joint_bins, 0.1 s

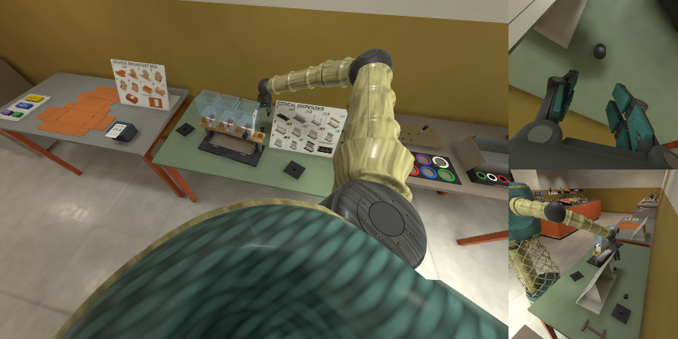R joints 95 60 55 80 -100 -49 59, 838 -608 902, 28 -17 -94, 52 86 0, 56. Torso joints 802. Base. Head -34 57. Camera 108 -41 1637, 45 -30 -84, -56 -83 0

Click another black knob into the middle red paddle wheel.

124 125 127 125 127 131 133 127 125 128 128 128 128 128
